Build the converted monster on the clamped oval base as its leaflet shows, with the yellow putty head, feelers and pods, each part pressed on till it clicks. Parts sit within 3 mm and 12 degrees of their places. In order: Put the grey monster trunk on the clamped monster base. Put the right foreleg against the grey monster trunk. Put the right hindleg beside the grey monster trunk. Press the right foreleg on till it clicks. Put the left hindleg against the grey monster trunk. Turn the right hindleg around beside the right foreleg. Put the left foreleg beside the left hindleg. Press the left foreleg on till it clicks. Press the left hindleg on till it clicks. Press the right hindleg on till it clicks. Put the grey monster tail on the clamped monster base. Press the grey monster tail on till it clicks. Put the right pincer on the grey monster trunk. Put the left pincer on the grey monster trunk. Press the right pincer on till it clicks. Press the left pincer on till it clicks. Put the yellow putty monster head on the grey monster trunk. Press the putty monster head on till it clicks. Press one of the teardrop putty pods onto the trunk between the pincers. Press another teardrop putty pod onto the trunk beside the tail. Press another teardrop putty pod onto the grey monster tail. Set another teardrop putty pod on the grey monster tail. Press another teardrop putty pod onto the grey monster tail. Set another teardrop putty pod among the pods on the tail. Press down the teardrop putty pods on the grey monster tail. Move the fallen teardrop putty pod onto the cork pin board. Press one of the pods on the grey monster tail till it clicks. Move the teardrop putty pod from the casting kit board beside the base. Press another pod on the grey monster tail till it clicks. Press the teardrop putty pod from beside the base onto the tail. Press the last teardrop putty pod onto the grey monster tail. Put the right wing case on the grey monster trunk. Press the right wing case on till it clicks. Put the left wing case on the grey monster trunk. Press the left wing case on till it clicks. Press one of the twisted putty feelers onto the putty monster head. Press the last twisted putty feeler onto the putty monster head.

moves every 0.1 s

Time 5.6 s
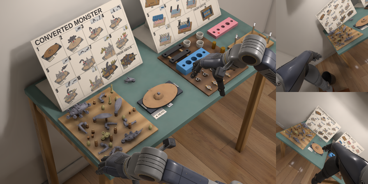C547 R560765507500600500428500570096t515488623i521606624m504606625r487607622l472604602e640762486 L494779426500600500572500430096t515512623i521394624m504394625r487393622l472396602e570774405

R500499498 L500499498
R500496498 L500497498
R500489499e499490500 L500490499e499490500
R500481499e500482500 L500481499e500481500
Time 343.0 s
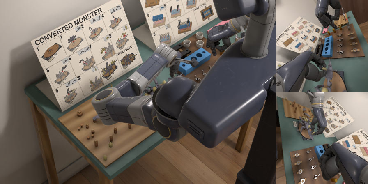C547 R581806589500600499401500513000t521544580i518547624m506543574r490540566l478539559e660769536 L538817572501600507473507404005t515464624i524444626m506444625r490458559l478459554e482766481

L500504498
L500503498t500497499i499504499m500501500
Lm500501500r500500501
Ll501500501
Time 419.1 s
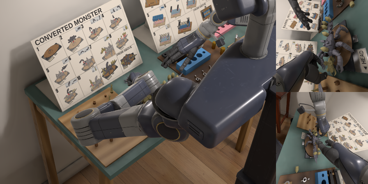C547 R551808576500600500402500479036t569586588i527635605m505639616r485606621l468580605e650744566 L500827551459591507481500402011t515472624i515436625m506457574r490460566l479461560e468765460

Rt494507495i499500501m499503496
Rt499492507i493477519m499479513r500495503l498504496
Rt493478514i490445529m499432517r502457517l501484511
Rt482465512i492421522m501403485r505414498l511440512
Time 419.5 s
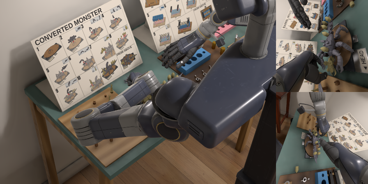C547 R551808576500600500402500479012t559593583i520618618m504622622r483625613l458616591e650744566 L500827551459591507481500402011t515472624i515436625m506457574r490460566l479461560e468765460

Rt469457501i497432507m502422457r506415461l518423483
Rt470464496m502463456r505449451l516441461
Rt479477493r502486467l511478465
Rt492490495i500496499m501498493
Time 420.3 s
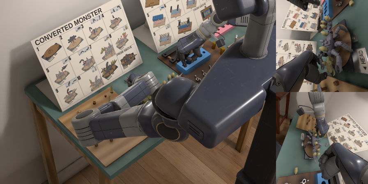C547 R550808575497600499402496479000t522545581i518548625m507544575r490540567l478539560e650746566 L500829551459591507481499402011t515472624i515436625m506457574r490460566l479461560e469766460

R484500496495500514500 L500512499
R482500495494500516500e498530486 L500510499501500500500
R482500495494500515500 L500508498
R486503497495501512500i500499500 L500505498
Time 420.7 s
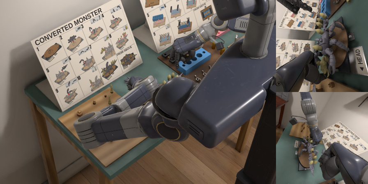C547 R542809574476596490406474480000t521544580i518548625m507544575r490540567l478538560e650759560 L500833551458591508481500402011t515472624i515436625m506457574r490460566l479461560e470768460

R492508498497500507500
R497509498499500503500 L500501499
R499505498
Lt500499500i500499500
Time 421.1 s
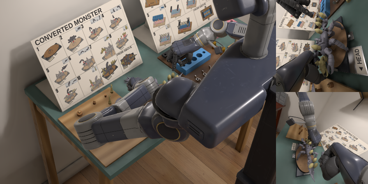C547 R539812573469594487408467481000t521544580i518547624m507544575r490540567l478538560e648765556 L500834551458591508481500402011t515472624i515436625m506457574r490460566l479461560e471768459

hold
hold
R499503499 L500494499
R499507499 L500485499t501499501
R500508499 L500474499e492487503
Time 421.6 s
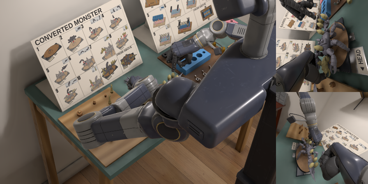C547 R539813573469594487407467481000t521544580i518547624m507544575r490540567l478538560e648766556 L500832551459591508481500402010t515471624i515435625m506457574r490460566l479461560e470767460

R500506499 L500466498t500501500e489482504
R500505498500500500500 L501456495499501498500e487478502
R500507498 L501452491498501494500e485475496
R500509498i499501500 L503462480496504487500
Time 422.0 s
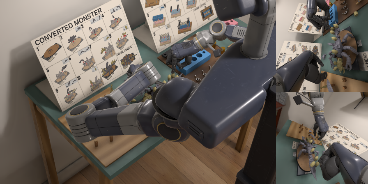C547 R539815573468594487408466481000t521544580i518547624m507544575r490540567l478538560e647767555 L500813549462592507480500402011t515472624i515435625m506457574r490460566l479461560e464758459

R500512499 L505478470494506480500
R500512499 L505490469494506478500
Ri499500500 L504497474495505480500
L504501482496504485500
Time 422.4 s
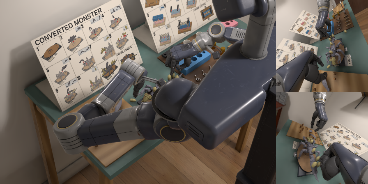C547 R538817572469594487408466481000t521544580i517549625m507544575r490540567l478538560e647768555 L503808537491600502472500404011t515472624i515435625m506457574r490460566l479461560e459754445

Ri499500500 L504503489498503491500
Ri500498499 L502503495499501495500
L501501498
hold
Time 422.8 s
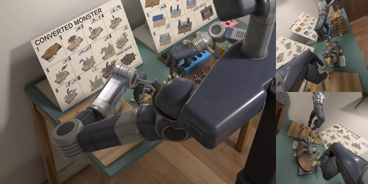C547 R538817573469594487408466481000t521544580i517552626m507544575r490540567l478538560e647768555 L505809534500600500470500405011t515472624i515435625m506457574r490460566l479461560e459754440

hold
R503498501i501496499
R503490501i501495499
R503483501e504489507
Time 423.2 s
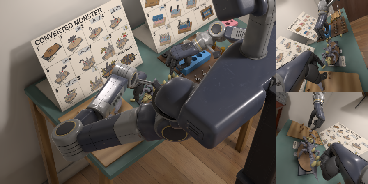C547 R538816573469594487407467481000t521544580i517551626m507544575r490540567l478538560e647767555 L505809534500600500470500405011t515472624i515435625m506457574r490460566l479461560e459754440

R504481498i500495498e505488506
R508488491e508493498
R511496486i500501500
R509504490
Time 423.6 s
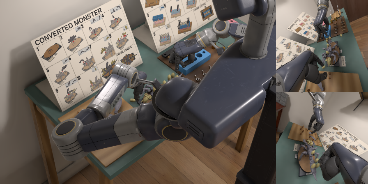C547 R542811570469594487407467481000t521544580i518545623m507544575r490540567l478538560e652764554 L505808534500600500470500405011t515472624i515435625m506457574r490460566l479461560e459754440

R504509496
R500510499
R499508499
R500507499 L500500499
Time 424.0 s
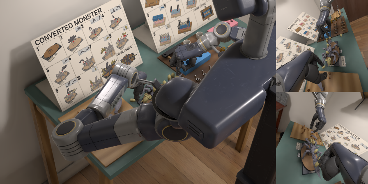C547 R542815570469594487407467481000t521544580i518545623m507544575r490540567l478538560e651766553 L505809534500600500470500405011t515472624i515435625m506457574r490460566l479461560e459754440

R500507498
R500510498
R500513499i499503501
R500510501i499504501
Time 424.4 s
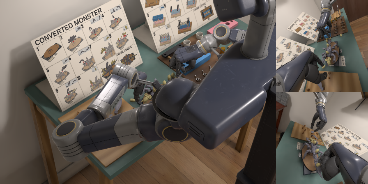C547 R542816568468594487408466481000t521544580i518545623m507544575r490540567l478538560e651768552 L505808534500600500470500405011t515472624i515435625m506457574r490460566l479461560e459754440

hold
hold
R501502503i499505502 L499498507501499505500
R502495503e502493505 L498496514502498510500
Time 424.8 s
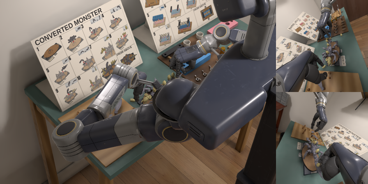C547 R542816568469594487408467481000t521544580i518545624m507544575r490540567l478538560e651768552 L504808535497600501470500405011t515472624i515435625m506457574r490460566l479461560e459754442

R502488502i499506502 L497497522503496516500
R502483502500500499500i499506502 L496501529504494521500
R507484504503500493500i499503501 L496512531506493522500e513506542
R511489507506500486500i500498499 L496524528507494521500
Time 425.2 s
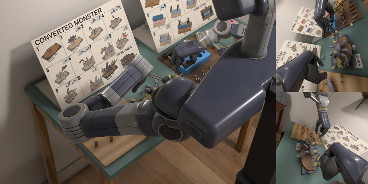C547 R544811571474596489406472481000t521544580i517552626m507544575r490540567l478538560e652761556 L501810547470595505478498402011t515472624i515435625m506457574r490460566l479461560e462755457

R513492508507500483500 L497534516504496514500
R512495508507500484500i500497499 L499538505
R509497507506500487500i500498500 L500532499501500501500e508515499
R506498504504500491500 L500522498e504509498
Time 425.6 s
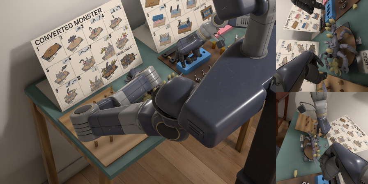C547 R550809575496600498402496479000t521544580i517548625m507544575r490540567l478538560e650747565 L500824552458591506482499402011t515472624i515435625m506457574r490460566l479461560e468762462

R504498501i500499500 L500511498
hold
hold
hold
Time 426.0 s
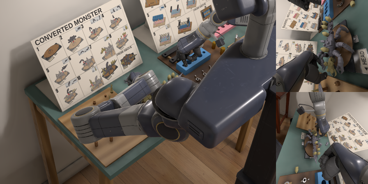C547 R551808576500600500402500479000t521544580i517547624m507544575r490540567l478538560e650745566 L500827552458591507482499402011t515472624i515435625m506457574r490460566l479461560e468764462

L500505498
L500511497501500500500
L500513497
L500511498
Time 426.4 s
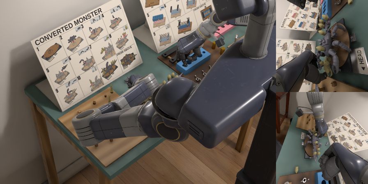C547 R551808576500600500402500479000t521544580i517547624m507544575r490540567l478538560e650745566 L500830551458591508482500402011t515472624i515435625m506457574r490460566l479461560e469766460

L500508499
L500506499
L500503499
hold
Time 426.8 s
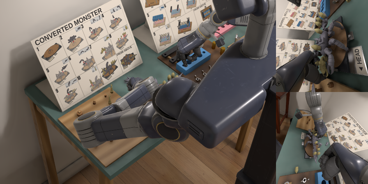C547 R551808576500600500402500479000t521544580i517547624m507544575r490540567l478538560e650745566 L500834551458590508482500402011t515472624i515435625m506457574r490460566l479461560e470767460

hold
Lt500495500i500504500
hold
Li500504500
Lt501495500i501506500
